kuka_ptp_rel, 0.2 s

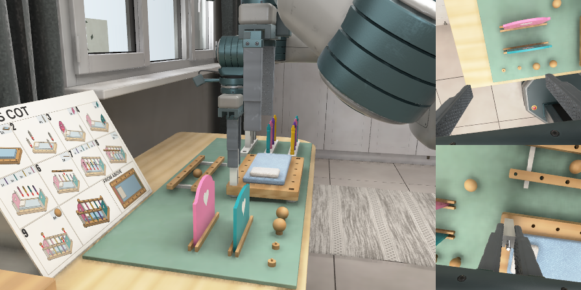R joints 92 7 -92 96 -89 88 -91, 540 81 101, 0 0 -100, 0 -100 0, 17. L joints 88 64 -57 126 109 -115 66, 438 354 264, 0 0 -100, 0 -100 0, 128. Torso joints 580. Base. Camera 343 985 374, 25 -94 -24, -97 -25 0

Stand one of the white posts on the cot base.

R: GRIP(29.6)
